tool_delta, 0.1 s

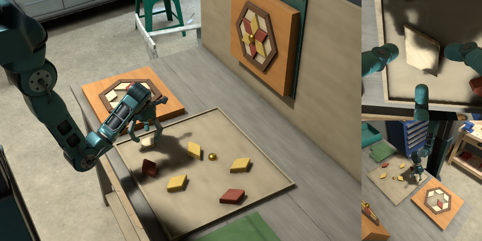R -186 1040 1239, 0 100 0, 5 0 -100, 61, tips 0 -39 153, 33 19 153, -34 19 153. Base. Camera 1098, -4 62 78, 100 6 0

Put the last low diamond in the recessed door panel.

R500500522500500500499t500501500i500500500m500500500 B500500500
